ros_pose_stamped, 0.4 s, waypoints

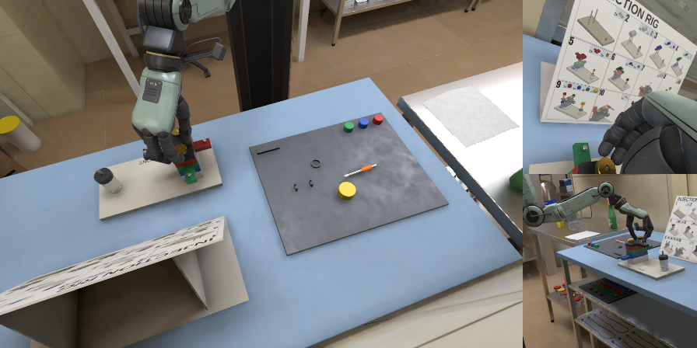R 618 -22 133, 0 0 -100, 99 -14 0, 28, tips 19 33 149, 30 79 150, 8 80 150, -13 48 79. Base. Camera 936 246 600, -51 -14 -85, -20 98 -4
pose: {position: {x: 0.6179, y: -0.0217, z: 0.1329}, orientation: {x: -0.756, y: -0.654, z: 0.002, w: 0.000}}
gripper: {position: 0.0280}
thumb: {thumb_x: 0.0193, thumb_y: 0.0328, thumb_z: 0.1486}
index: {index_x: 0.0305, index_y: 0.0794, index_z: 0.1499}
middle: {middle_x: 0.0084, middle_y: 0.0804, middle_z: 0.1497}
ring: {ring_x: -0.0134, ring_y: 0.0482, ring_z: 0.0794}
base: {forward: 0.0000, left: 0.0000, turn_left: 0.000}

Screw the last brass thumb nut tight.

pose: {position: {x: 0.6179, y: -0.0219, z: 0.1329}, orientation: {x: -0.574, y: -0.819, z: -0.003, w: 0.002}}
thumb: {thumb_x: 0.0195, thumb_y: 0.0325, thumb_z: 0.1486}
index: {index_x: 0.0305, index_y: 0.0793, index_z: 0.1499}
middle: {middle_x: 0.0084, middle_y: 0.0795, middle_z: 0.1500}
ring: {ring_x: -0.0134, ring_y: 0.0485, ring_z: 0.0789}
